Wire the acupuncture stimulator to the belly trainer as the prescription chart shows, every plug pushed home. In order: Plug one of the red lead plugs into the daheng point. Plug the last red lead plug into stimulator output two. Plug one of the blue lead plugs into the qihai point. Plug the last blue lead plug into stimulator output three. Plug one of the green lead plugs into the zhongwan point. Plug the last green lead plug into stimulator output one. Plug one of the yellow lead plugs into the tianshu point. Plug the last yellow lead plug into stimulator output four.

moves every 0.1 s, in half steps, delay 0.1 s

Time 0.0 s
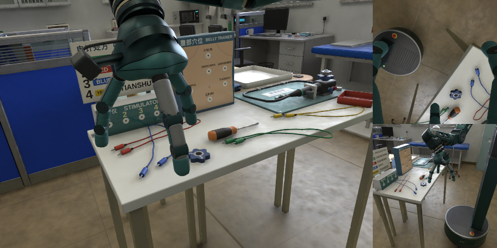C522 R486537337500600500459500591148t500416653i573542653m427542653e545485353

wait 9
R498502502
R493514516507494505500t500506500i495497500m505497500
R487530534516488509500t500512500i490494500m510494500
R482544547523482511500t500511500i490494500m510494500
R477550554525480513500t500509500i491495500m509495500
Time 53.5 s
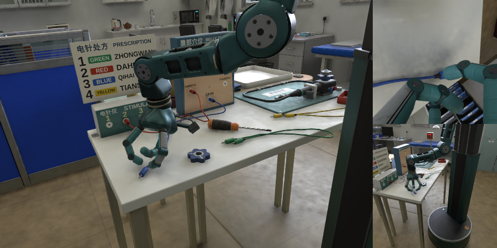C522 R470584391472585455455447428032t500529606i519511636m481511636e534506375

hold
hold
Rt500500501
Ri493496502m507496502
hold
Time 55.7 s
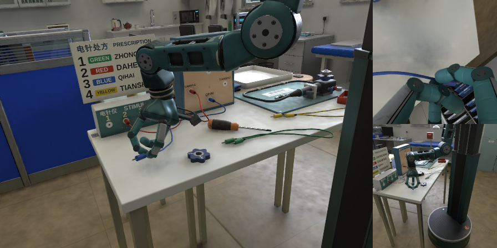C522 R470576395465585461443447437016t500529606i508505637m492505637e537507374

R502484526498538500500
R501486524498538500500
R501490524500538500500
R501492524500538500500
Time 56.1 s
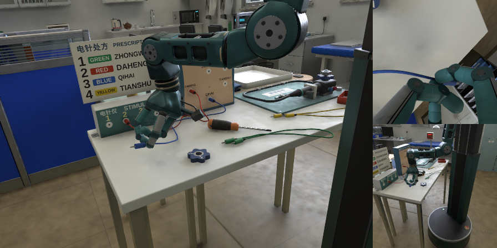C522 R470573401455585472428447455015t500529607i508505637m492505637e539507373

R501494524500538500500
R501494524500538500500
R501496524500538500500
R499498523500538500500
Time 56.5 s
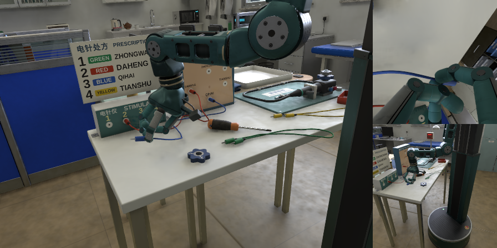C522 R471572406449585485419447476016t500529606i508505637m492505637e540507373

R499500523500538500500
R499500523500540500500
R499500525500538500500
R499500525500538500500
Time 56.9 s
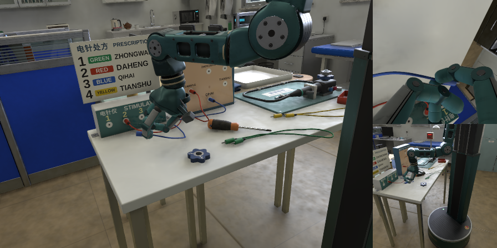C522 R470572411447585498416447497016t500529606i508505637m492505637e540507373

R499500525500538500500
R499502523500538498500
R497502523500538498500
R497502525500538500500
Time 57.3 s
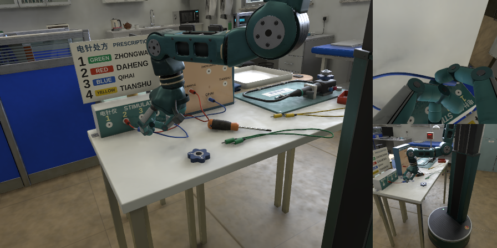C522 R470572417449585514418447523015t500529606i508505637m492505637e538507374

R498502527500538500500
R498502527500540500500
R496502528500538498500
R494502530500538498500
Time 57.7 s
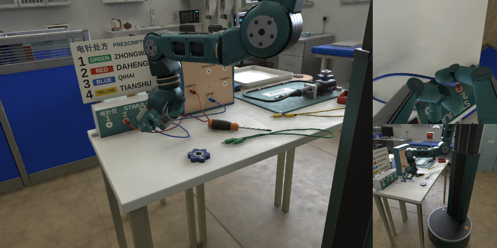C522 R470572423455585528428448545015t500529606i508505637m492505637e536506376

R495504532500538498500
R493504532498538498500
R491506535498538498500
R490506539498538498500
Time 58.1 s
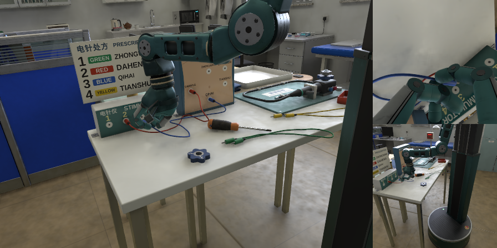C522 R469573429464586536440449561015t500529607i508505637m492505637e532506379

R489508541495536497500
R486512546495534497500
R482514547495526497500
R482514541493516495500
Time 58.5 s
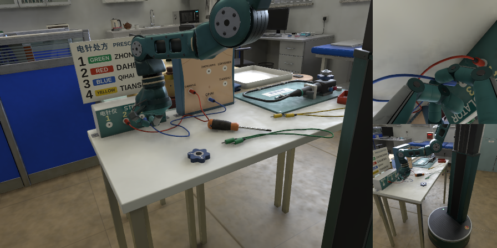C522 R466576439477588542458452577015t500529606i508505637m492505637e522501389

R489506525
hold
R502500498
hold
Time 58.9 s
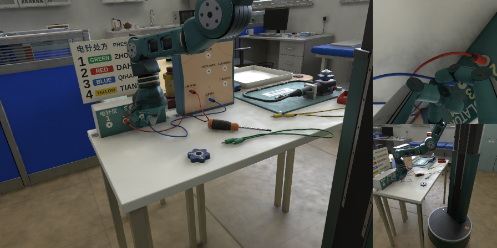C522 R465577443479589540459455579015t500529606i508505637m492505637e518499393

hold
hold
R497502505500504500500
R494502510500506500500
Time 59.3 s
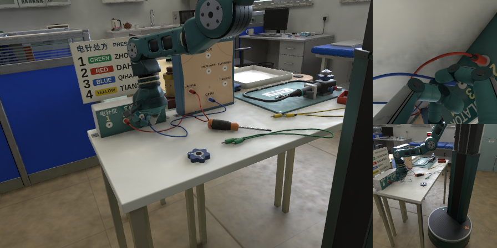C522 R465577442479589540459455579015t500529607i508505637m492505637e518499392

R494500511
R494500511
R494500510
R495498507
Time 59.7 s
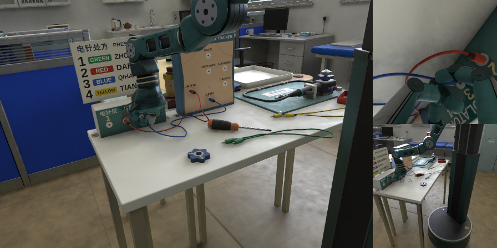C522 R463577445480589541461455580015t500529606i508505637m492505637e516497395

R497496507
R497494507
R495492507
R494494511
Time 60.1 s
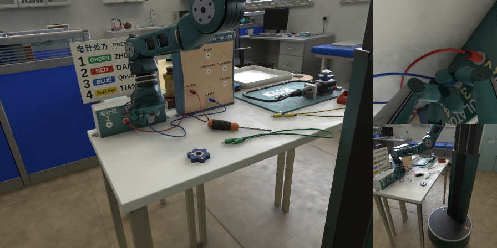C522 R463576446481589541461455580015t500529607i508505637m492505637e515496396

R491496516
R487496523
R484496528
R484498530t500500499
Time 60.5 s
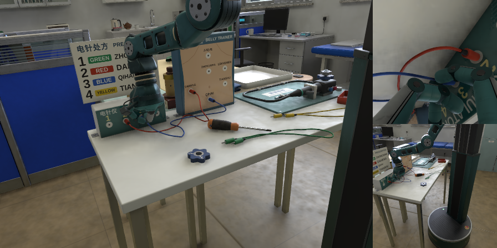C522 R462577447481590540461456581015t500529606i508505637m492505637e513494398

R481494535
R478492540
Rt500500501
R479490535
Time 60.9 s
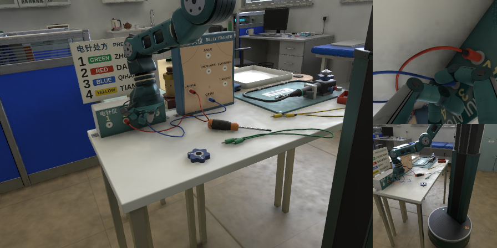C522 R462577448482590539460457581015t500530606i508504636m492505636e510492401

R487490523
R492492510
R498496502
R497496503
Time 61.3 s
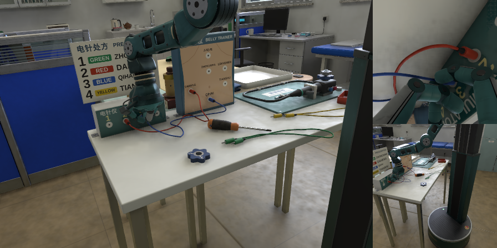C522 R462576449481589541461455580016t500530607i508505636m492505637e513494398

hold
hold
Rt500476522i501500499m500500499
R497496505t500459528i506504499m494503499
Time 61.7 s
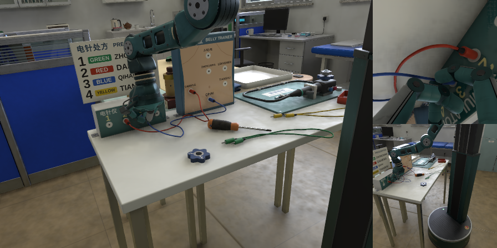C522 R462576448481589541461455580015t500529607i508505637m492505637e513494398

R498482502502500502500t500458524i513507499m488507499
R501466496507500505500t500466513i513508499m487507499
R518460469511498506500t500475507i508504500m492505500
R535460445514494507500t500490502i502501501m498501501
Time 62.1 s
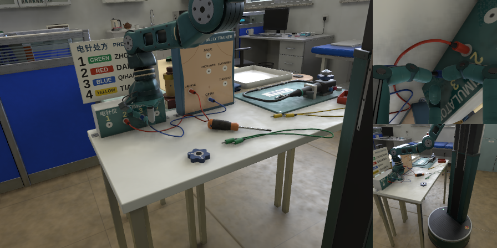C522 R462572448479588543462452579026t500482636i520511636m481511636e515496396

R553472443511484506500t500499500i498499501
R566488455507472505500t500504499m502499500
R573500468505464503500
R570504474502462502500
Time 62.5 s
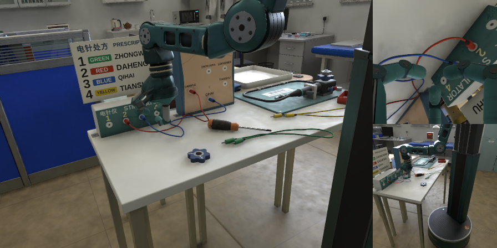C522 R473567438469584545453445569028t500477637i519511637m480511637e530505382

R567504479502462500500
R565504480502462500500
R565506480500462500500
R565506480500462500500
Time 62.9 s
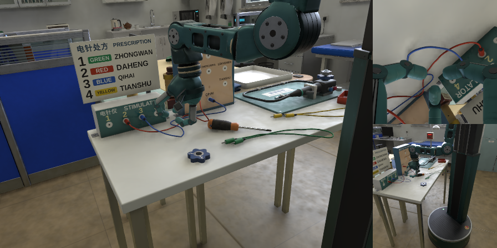C522 R488567432456583534435444551027t500478637i519511637m481511636e545508371

R564504482500462498500
R564504482500462498500
R562506482500462500500
R562506482502464500500
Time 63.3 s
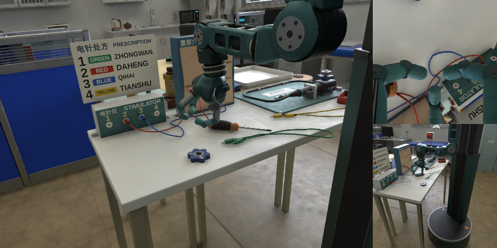C522 R501568428448583521423444532027t500478637i519511637m481511636e549507364

R562504484502464498500
R562504484500462498500
R562506484500462498500
R562506484500462498500
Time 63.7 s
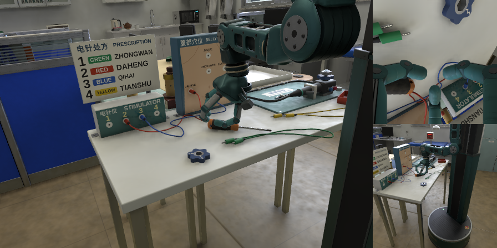C522 R514569424445583507417445510027t500478637i519511637m481511636e550507359

R560506485500462498500
R558506485502464498500
R552504486502468498500
R543504489500474500500
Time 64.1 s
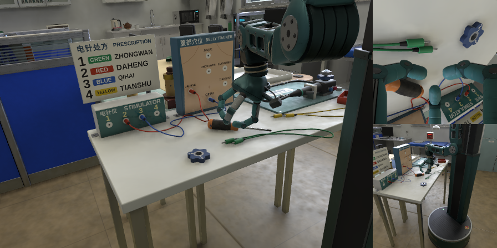C522 R526570421446584493417445489027t500478637i519511637m481511636e548507358

R525502494500484500500
hold
hold
hold
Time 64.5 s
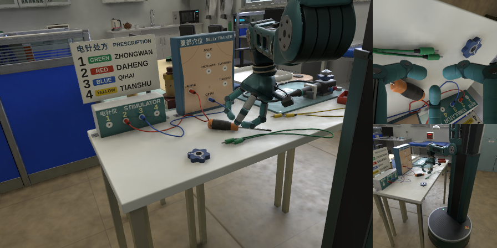C522 R530571420446584489418445483027t500478637i519511637m481511636e548507358

Rt500510505
Rt500509507
Rt500516498
Rt500521488
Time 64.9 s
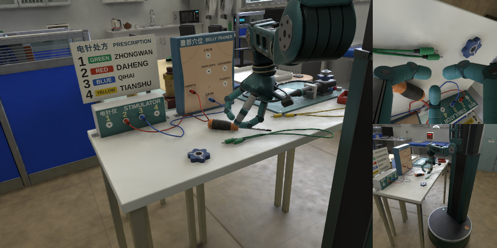C522 R530571420446584489418445483020t500488642i519511637m481511636e548507358

Rt500521487
Rt500519485
Rt500517484
Rt500516483
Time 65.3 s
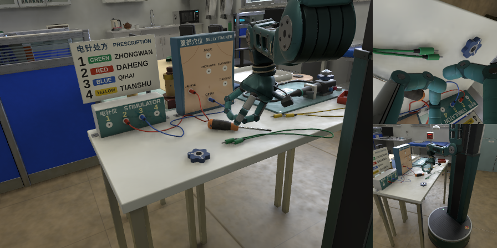C522 R529571420446584489418445483022t500514623i519511637m481511636e548507358

Rt500514485
Rt500510489
hold
hold
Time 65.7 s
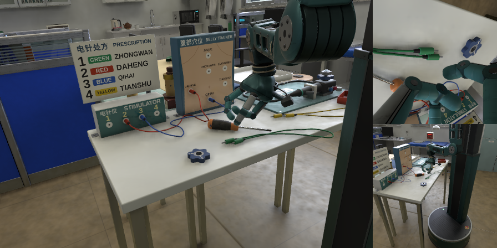C522 R529571420446584489418445483032t500529607i519511637m481511636e548507358

R499516504500490500500
R496532511500480498500
R495542513500476498500
R497544513500480500500
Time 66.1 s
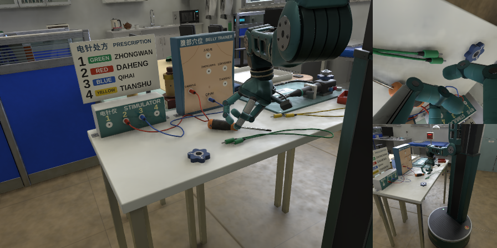C522 R529576422449584483420446474032t500530606i519511637m481511636e548507362

R500542508500486500500
R501532504
R500516500502498500500t500500499
R500506498
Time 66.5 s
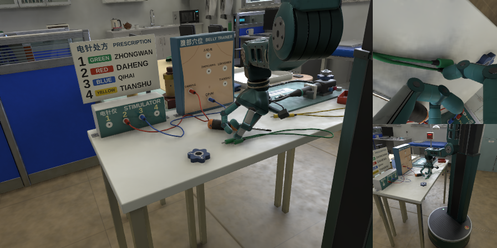C522 R529583423450584480422446469032t500530606i519511636m481511636e547508365

R503504487t500500501
R507506478
R510506473
R512508473
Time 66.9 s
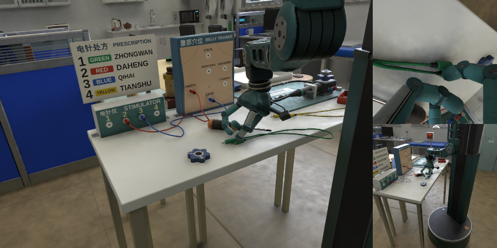C522 R530583420449584480422446469031t500530607i518510634m481511636e547507362

R509508477
R506508482t500500498
R504504489
R501502496
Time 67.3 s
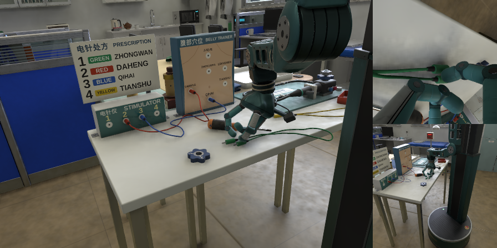C522 R531583417450584480422446469031t500530605i517510633m481511636e547507360

R495504507
R491508516
R492512518t500500501
R494514511i502501503
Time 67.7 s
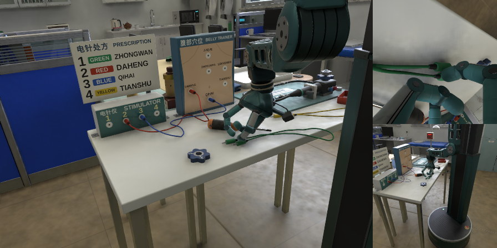C522 R530583420450584480422446469032t500530605i518510634m481511636e547507363

R497512505t500500502
Rt500500501
Rt500499498
hold
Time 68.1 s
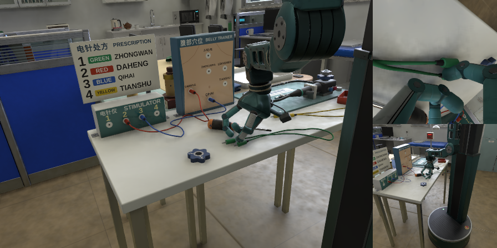C522 R530584421450584480422446469032t500529606i518510635m481511636e547508364

hold
hold
R497502503
R496502509t500501501
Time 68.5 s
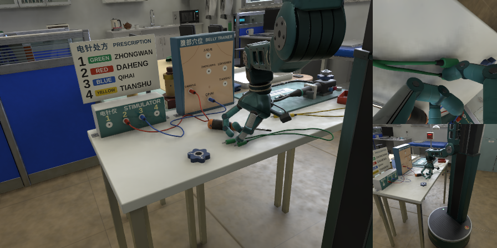C522 R529584421450584480422446469031t500529604i518510635m481511636e547508364

R494502511
R495502513t500501502
hold
hold
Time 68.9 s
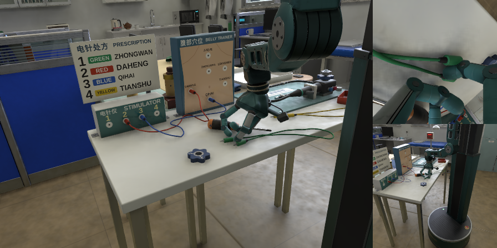C522 R529585424450584480422446469032t500530606i519511636m481511636e547508366

hold
Rt500500499
Rt500499498
Rt500499499
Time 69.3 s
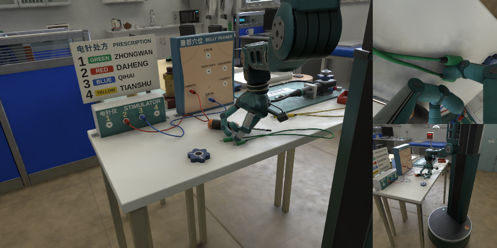C522 R529585423450584480422446469032t500530605i519511636m481511636e547508366

Ri496498502m505497502
Rt500500501i493496502m507496502
Ri492495500m509495499
Rt500501501i491495499m510494497
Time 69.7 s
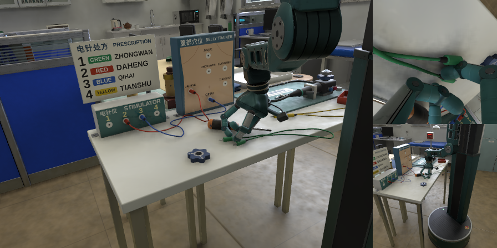C522 R529584423450584480422446469024t500529606i514508638m486508638e547508366

Ri490494497m511494495
Ri490494496m510494495
Rt500499498i489494494m511494493
hold
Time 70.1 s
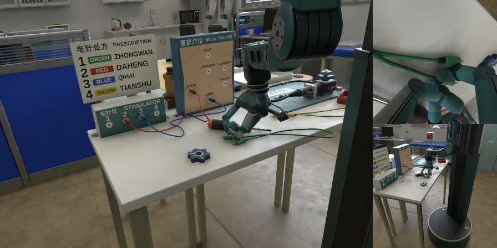C522 R529584423450584480422446469017t500530606i510506637m492505637e547508366

Ri492495495
Ri492495496
hold
hold
R502486502t500501501i493495496m509496493
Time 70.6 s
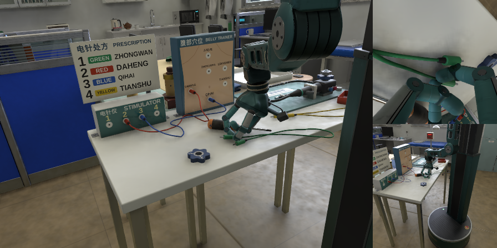C522 R529584423450584480422446469016t500529604i509505637m492504637e547508366

R504464501500502500500t500501502m509496493
R509438502500508500500
R515426501500516500500
R518432500498528502500
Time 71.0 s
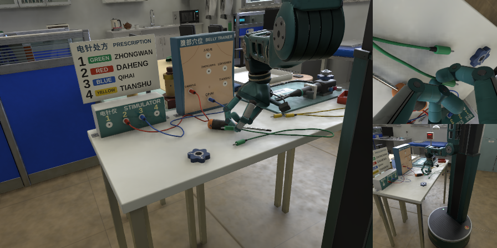C522 R530575424449584482421446472016t500530606i509505638m492505637e547508364

R518448500498536502500
R517462504498540502500
R512472510498540502500
R508476517499538504500
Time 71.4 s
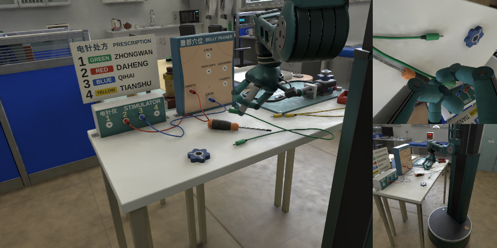C522 R534564425445583498417445496016t500530606i509505638m492505637e547507360

R507478521500538502500
R504478528500540502500
R502480528498540502500
R501480533501540504500
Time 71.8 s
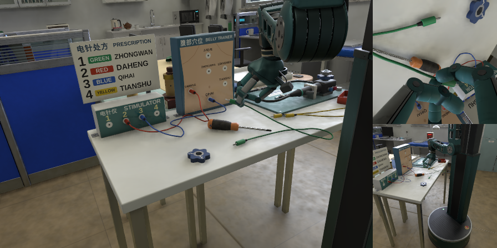C522 R535560430445582512419443517016t500530606i509505638m492505637e547507360

R499482533501538504500
R498482535500538502500
R496482540500540502500
R495482542500540502500
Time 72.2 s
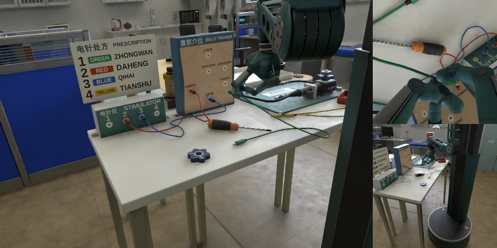C522 R534556439449581529430442541016t500530606i509505638m492505637e547507364

R491484545502540502500
R490484549502540502500
R487486552503538503500
R483488563500538502500
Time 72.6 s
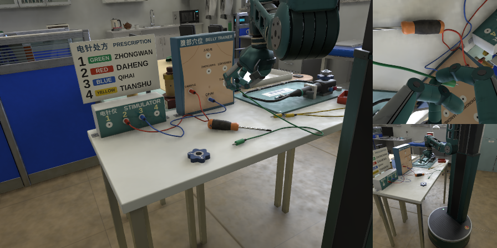C522 R533553449459580544445440558016t500530606i509505638m492505637e547508369

R479490572500538502500
R471490584498534498500
R466494589493528495500
R466494579490518494500
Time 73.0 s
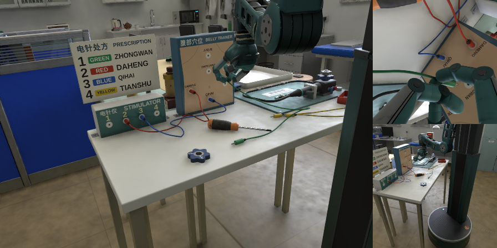C522 R528551466471581550460442571016t500530606i509505638m492505637e545506385

R474498557491508496500
R486498530
hold
hold
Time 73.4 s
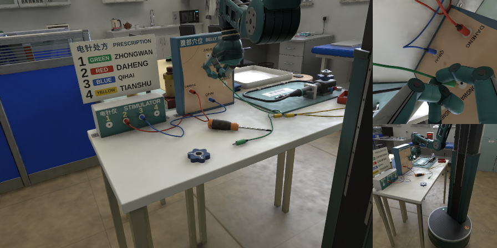C522 R524551474475584548461446575016t500530606i509505638m492505637e543503395

hold
R500500500500502500500
hold
R497502505500498500500
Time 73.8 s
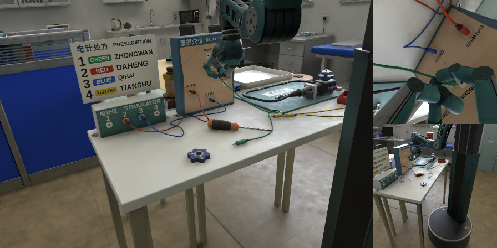C522 R524551474475584548462446575016t500530606i509505638m492505637e543503395

R496506509500492500500
R495506513
R495504513500496500500
R494500511
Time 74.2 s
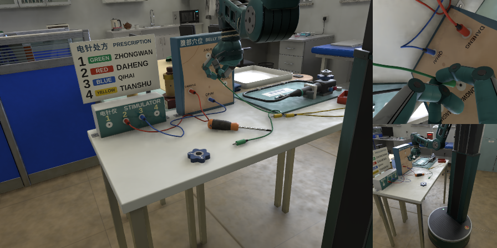C522 R523552476473584547459446573016t500530606i509505638m492505637e542502397

R495496507
R497492505
R498488502
R498488502
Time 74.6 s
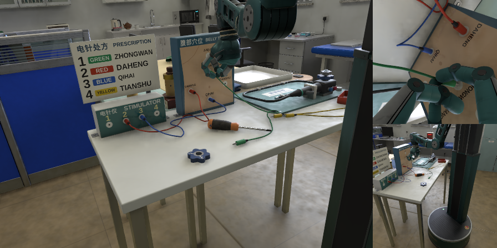C522 R522550477473584547459446573016t500530606i509505638m492504637e542502398

R498486502
R495488507
R494492511
R493494516502500500500
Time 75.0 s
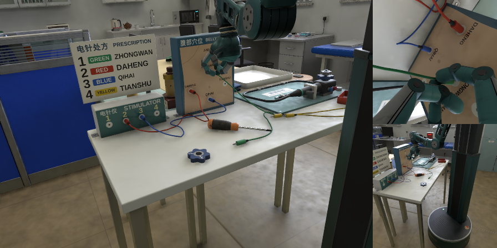C522 R522549477473584547459446573016t500530606i509505637m492504637e542502399

Rt500499498
hold
hold
hold
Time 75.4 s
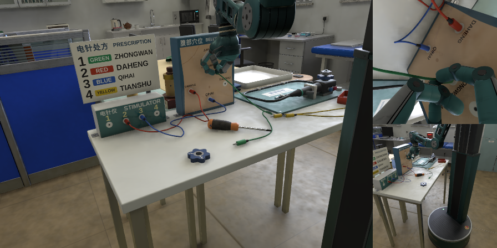C522 R522548478473584547459446573016t500529604i510506638m492504637e542501400

R494500510t500500501
R491498514
R488496521
R486496528t500501502
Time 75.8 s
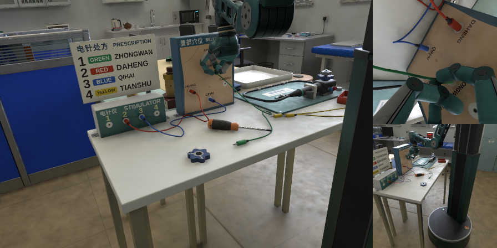C522 R521548478474584547459447574016t500529605i510506637m492504637e541501401

R483496534
R480496541t500500498
hold
R483496534
